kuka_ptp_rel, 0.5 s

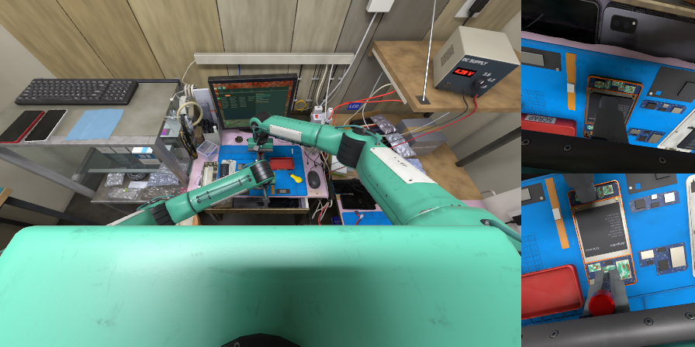R joints 63 7 -90 59 -99 82 53, 597 1 56, -25 2 -97, 3 100 1, 6. L joints 29 14 -67 99 16 -91 66, 484 -4 43, 30 0 -95, 0 100 1, 0. Torso joints 741. Base. Head 0 60. Camera 122 1 765, 50 0 -87, 0 -100 0

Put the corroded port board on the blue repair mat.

R: GRIP(0.0)
L: PTP_REL {A1 -0.41, A2 0.95, A3 -0.20, A4 1.02, A5 -1.11, A6 0.65, A7 0.30}
